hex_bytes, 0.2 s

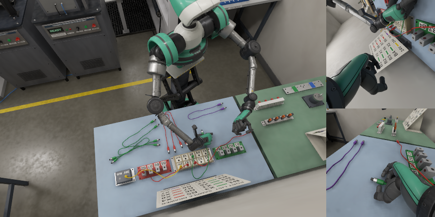R 245 1174 417, -6 87 49, 99 -1 13, 17, tips 17 25 106, 17 69 107, 6 43 74, -10 40 66, -21 39 59. L 427 939 327, 22 17 -96, 98 -1 22, 15, tips 17 -26 106, 18 -67 107, 6 -43 74, -10 -40 66, -21 -39 60. Base. Camera 2021, -3 88 47, 100 3 0

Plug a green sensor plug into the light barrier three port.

7EA806825800800800D36800800800800800800800800800800800800800800800800800800800800800D83800800800800800800800800800800800800800800800800800800
